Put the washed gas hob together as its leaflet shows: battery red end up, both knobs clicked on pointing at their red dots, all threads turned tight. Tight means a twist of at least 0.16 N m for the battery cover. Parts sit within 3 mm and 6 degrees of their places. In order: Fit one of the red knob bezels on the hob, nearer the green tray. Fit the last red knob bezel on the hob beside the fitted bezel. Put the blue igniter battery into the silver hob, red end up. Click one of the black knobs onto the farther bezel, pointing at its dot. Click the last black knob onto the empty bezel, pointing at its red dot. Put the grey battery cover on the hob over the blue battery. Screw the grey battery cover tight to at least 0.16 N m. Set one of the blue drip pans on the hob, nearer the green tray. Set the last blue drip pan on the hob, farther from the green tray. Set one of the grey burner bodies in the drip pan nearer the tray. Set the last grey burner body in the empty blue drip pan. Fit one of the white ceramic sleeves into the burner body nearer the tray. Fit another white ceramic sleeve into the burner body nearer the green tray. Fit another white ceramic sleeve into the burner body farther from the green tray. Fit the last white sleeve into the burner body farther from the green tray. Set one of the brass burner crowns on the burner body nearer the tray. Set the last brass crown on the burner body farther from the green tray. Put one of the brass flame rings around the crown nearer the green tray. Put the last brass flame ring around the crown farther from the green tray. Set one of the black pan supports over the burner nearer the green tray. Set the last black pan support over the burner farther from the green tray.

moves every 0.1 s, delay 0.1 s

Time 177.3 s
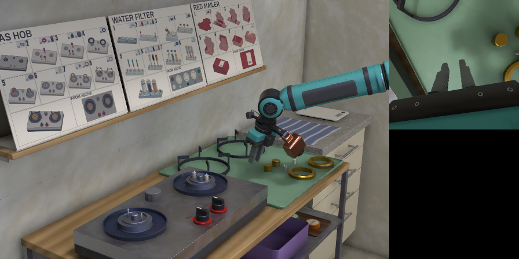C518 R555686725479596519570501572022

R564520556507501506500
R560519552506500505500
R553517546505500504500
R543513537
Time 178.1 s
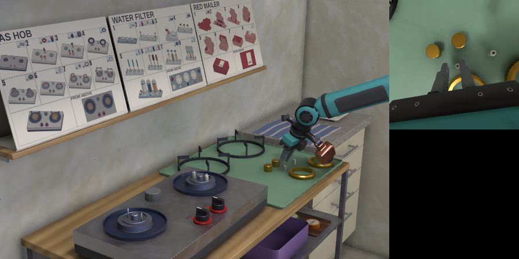C518 R584696750470591528570501571022

hold
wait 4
R500499499
hold
hold
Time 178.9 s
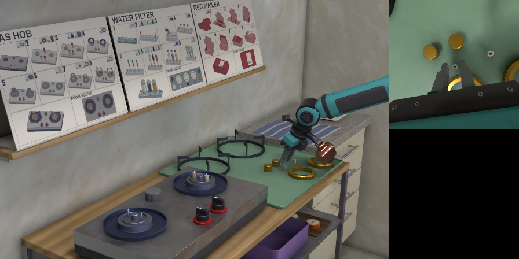C518 R584696751471591529570500571022

R501504499500500500503
R501510499
R501514499
R501514500
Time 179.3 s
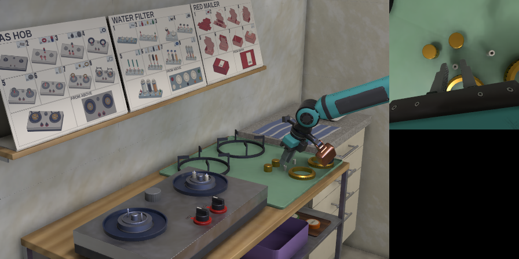C518 R584699751471591529570500571025

R500509500
hold
hold
R501500499
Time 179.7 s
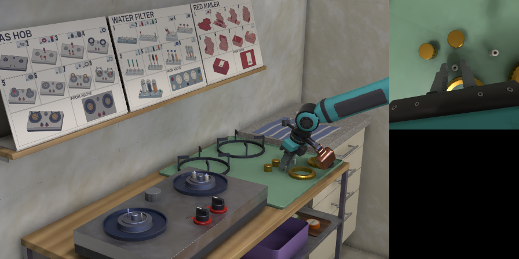C518 R584701751471591529570500571025

hold
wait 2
R501499500500500500475
hold
hold
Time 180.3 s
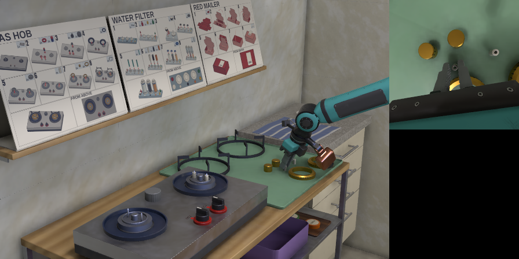C518 R584701751471591529570500571011

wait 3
R495494489500499500500
R488489477500498500500
R483485467
R480482461500497500500
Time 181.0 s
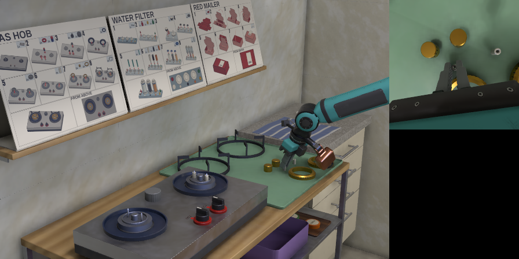C518 R583701749471591529570500571011

R475479454500496500500
R470475445499495500500
R464473437499494500500
R461471432499494500500
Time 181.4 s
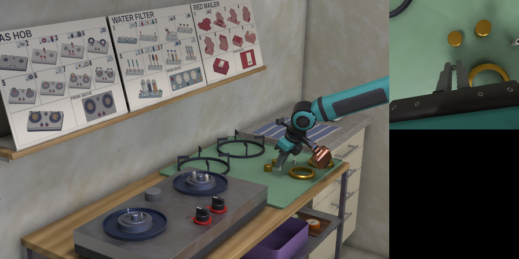C518 R576695736470591528568500574011

R459471429500493500500
R458470428500493501500
R457471427500492501500
R456471427499492501500
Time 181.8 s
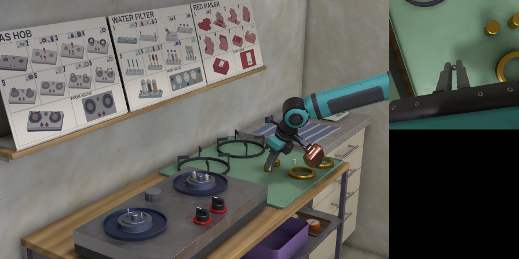C518 R563686715469591526563499578011

R455472427499492501500
R454473428499492500500
R453474428499491500500
R452476429499491500500
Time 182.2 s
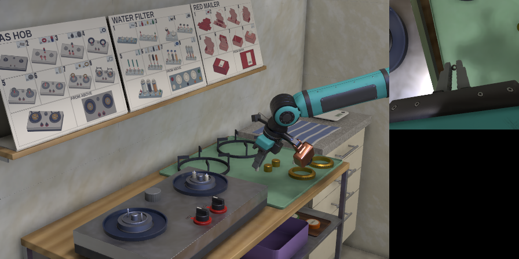C518 R550678693467591524557499582011

R451477429499491501500
R450478430499491501500
R448479430500491501500
R446481431500491501500
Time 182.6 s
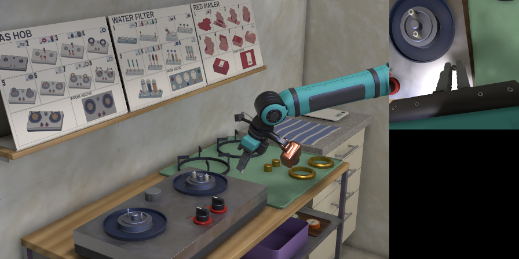C518 R535671671465591520549500587011

R444483432500491501500
R443485433499491501500
R442488435499492501500
R440491437499492501500
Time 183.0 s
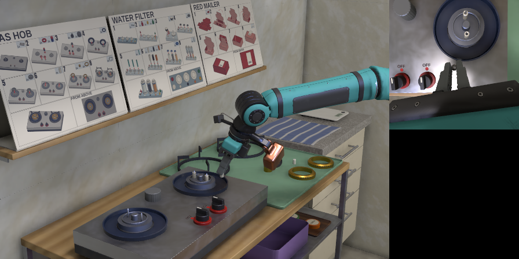C518 R517666650463591517541499591011

R437494438500492501500
R436496440500492501500
R435498441500493501500
R435499442500493501500
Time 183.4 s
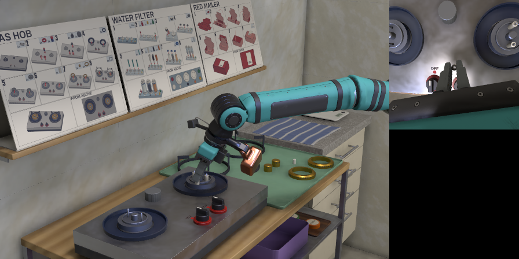C518 R498664631462591514533500594011

R435500443500493501500
R437501445499494501500
R443504450499495501500
R451507457499496501500
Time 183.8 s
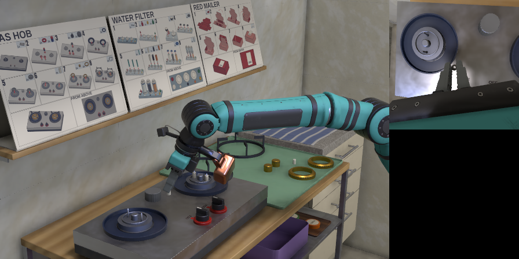C518 R478664613461591511526499596011

R463511468500497501500
R475513478
R486510488
hold
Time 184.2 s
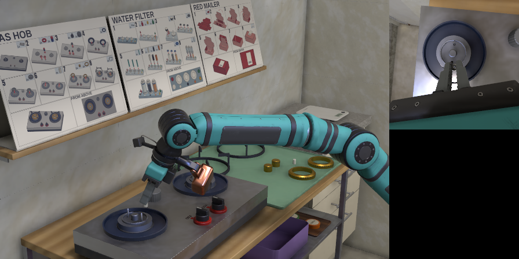C518 R465667601461591509523500597011

hold
hold
hold
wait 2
R502498501
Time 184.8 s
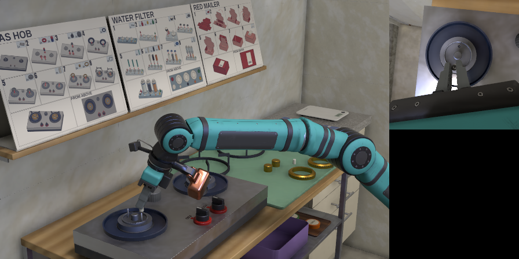C518 R463669600460591509523500597011

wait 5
R501501501
R501503501
R501505501
R502505500
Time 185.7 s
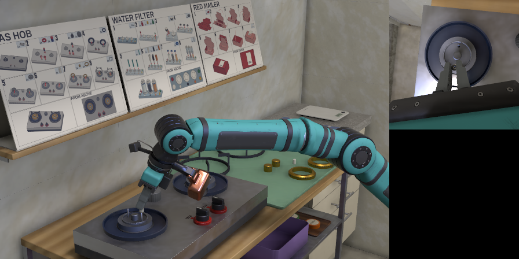C518 R463670600460591509523500597011

R502505500
R502505500
R502505500
R502505500
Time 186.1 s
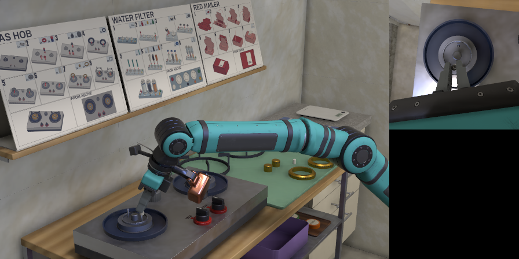C518 R463672600460591509523500597011

R502505500
R501505500
R501505500
R501505501
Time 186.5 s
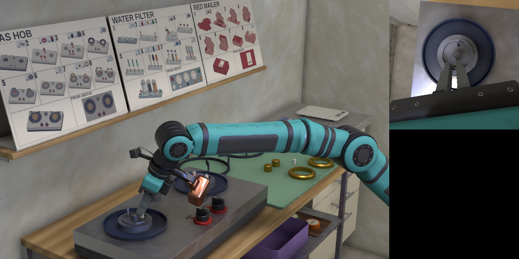C518 R463674600460591509523500597011

R502505501
R502505501
hold
R502502500
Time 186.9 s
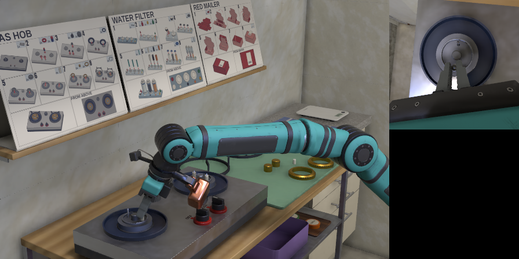C518 R463676600460591509523500597011

hold
hold
hold
R501499500500500500511
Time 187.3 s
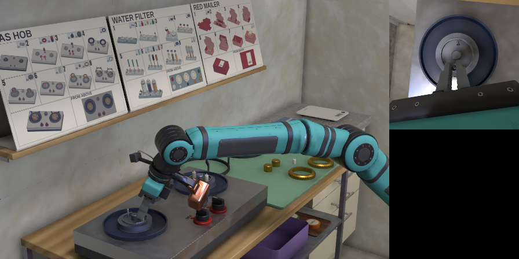C518 R463677600460591509523500597011

hold
hold
hold
R502498501
hold
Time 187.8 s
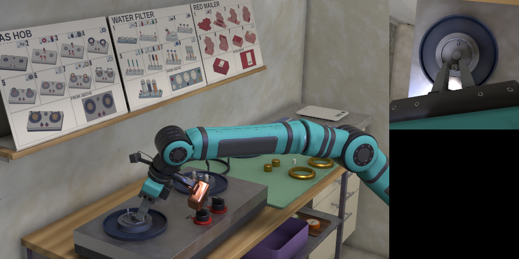C518 R463677600460591509523500597022

hold
hold
hold
R501490500
R503483502
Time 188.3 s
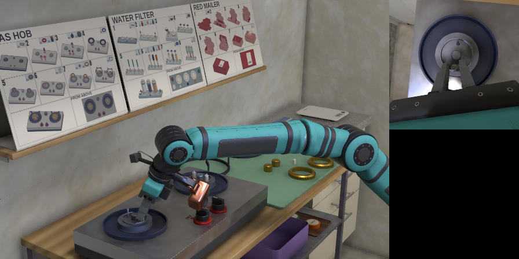C518 R463677600460591509523500597022

R509477507500501499500
R517477514500503499500
R529480525499507497500
R540484536498510496500
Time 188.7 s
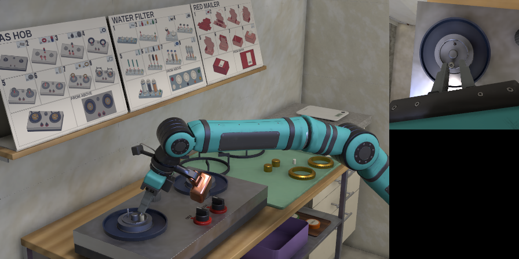C518 R465671603461592510524500597022

R552489547498515494500
R561493555497519492500
R566497559496522491500
R568500561495524490500
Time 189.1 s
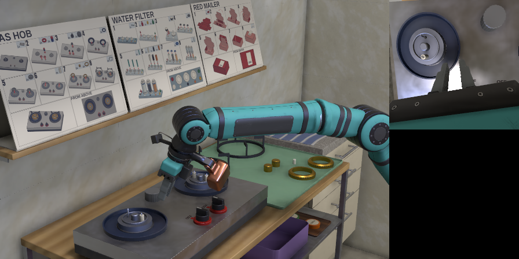C518 R480669616468594513539500592022

R568501562494526490500
R568502563494527490500
R567503563493529490500
R566504564492530490500
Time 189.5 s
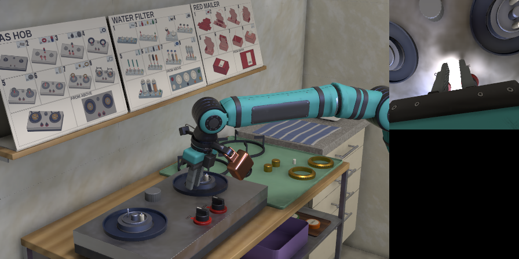C518 R501669635481597514562501578022

R564505564490531491500
R563506564489531491500
R562507565488532492500
R561508565488532493500
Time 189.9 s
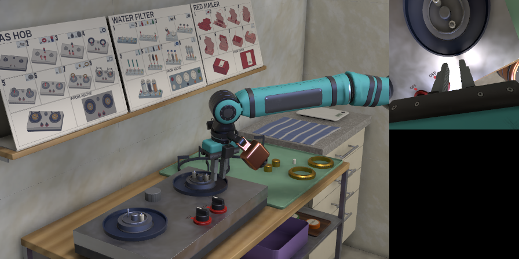C518 R520672655494600508584501554022

R559509565487533494500
R558509565487533495500
R556509565486533496500
R555510566486533498500
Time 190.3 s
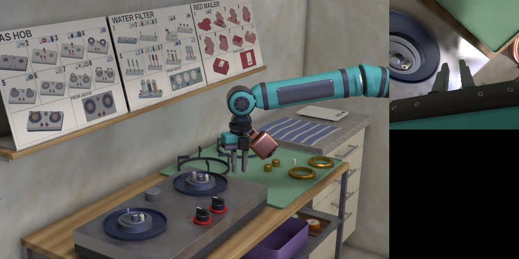C518 R538675674501600494597501522022

R553511567486533499500
R551512568487533500500
R550513568487533501500
R549513569487532503500
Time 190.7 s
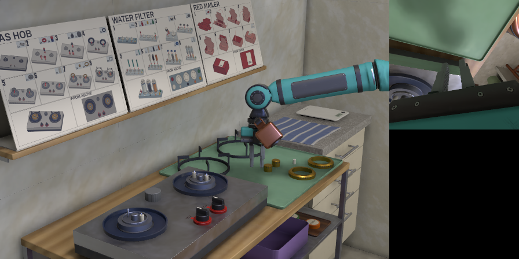C518 R553678695497598480599500487022

R548514569488531504500
R547514570489531505500
R545515571490530506500
R544516572490529506500
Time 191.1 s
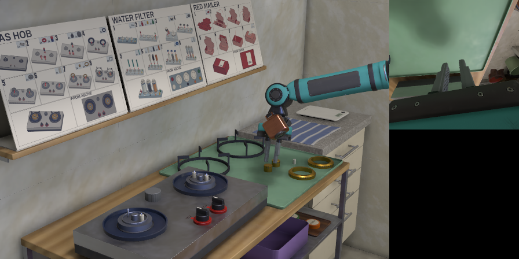C518 R568683716485594469589500455022

R543516573491527507500
R542517573492526507500
R541517571494524507500
R538517568495521506500
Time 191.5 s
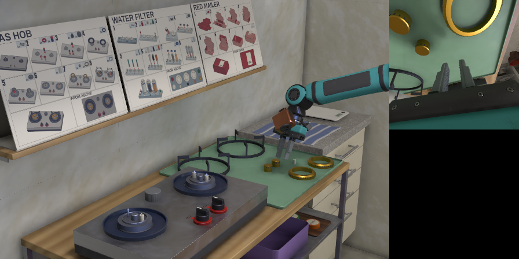C518 R580688738468589466573500431022

R533516561497517505500
R528514553498513504500
R525512546499511503500
R522510540499509503500
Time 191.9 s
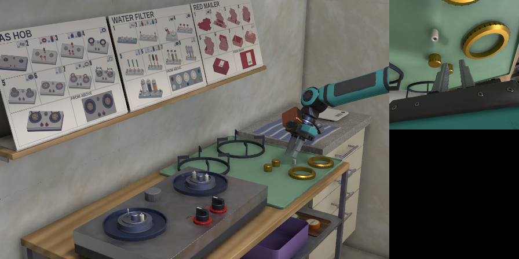C518 R591693757457585469559500419022

R516507529
hold
hold
hold
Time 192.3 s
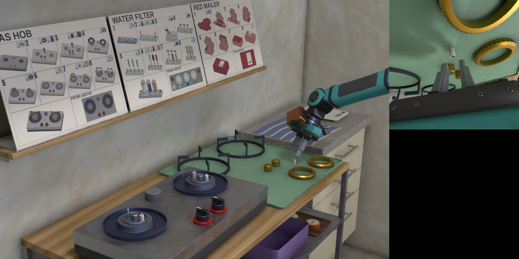C518 R595696766454584471553500415022

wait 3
R500499499
R500499498
hold
R500499498
hold
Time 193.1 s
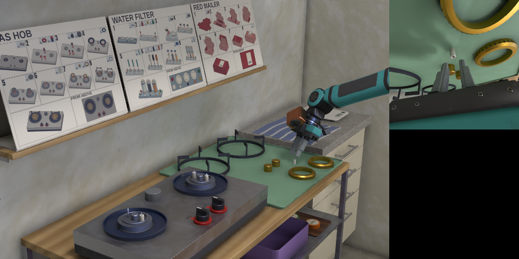C518 R595696766454584471553500415022

hold
R500505499500500500503
R500512499
R501516499
R501516499
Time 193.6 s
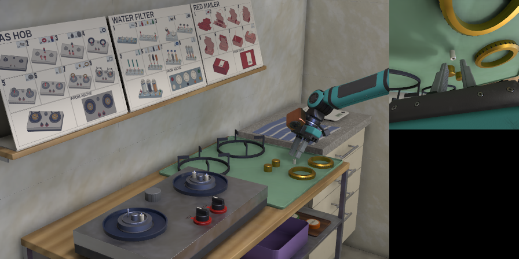C518 R595698766454584471553500415025

R501511499
hold
hold
hold
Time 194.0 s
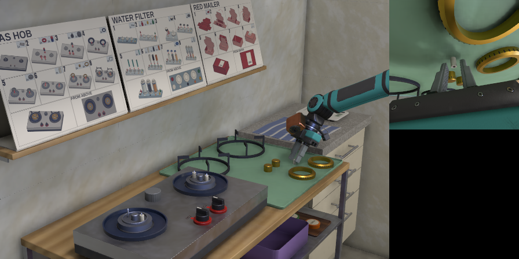C518 R595702766454584471553500415025

hold
R500499499500500500475
hold
hold
hold
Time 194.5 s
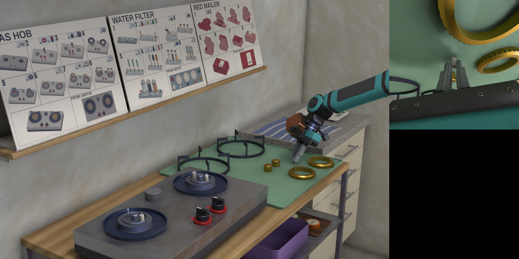C518 R595702766454584471553500415010

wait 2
R493494488500501500500
R486489476500502500500
R479485465
R476483460500503500500
R471480452500503501500
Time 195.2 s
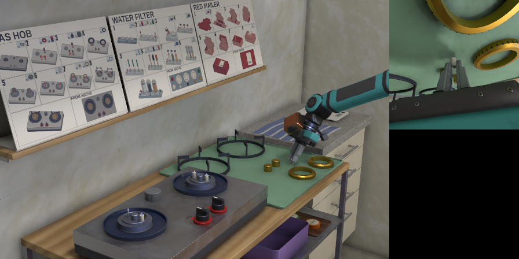C518 R592700761454584472552500415010

R465476445500504501500
R459473436500505501500
R455472431500505501500
R453471429500506501500
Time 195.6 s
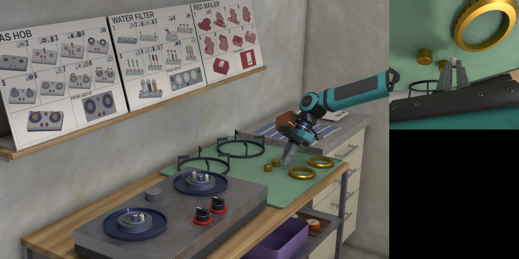C518 R582694745453584474549500413010

R451472428499506501500
R451471428499507501500
R450472427499507501500
R449472428499507501500
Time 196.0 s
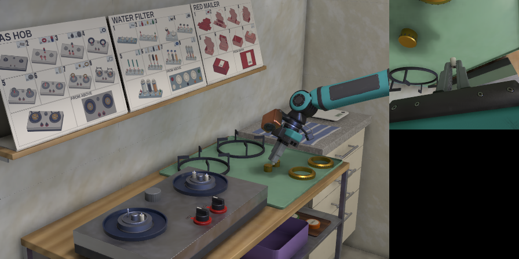C518 R567686724451584477543500410010

R448473428500507501500
R447474429500507501500
R447476429500507501500
R446477429499507501500
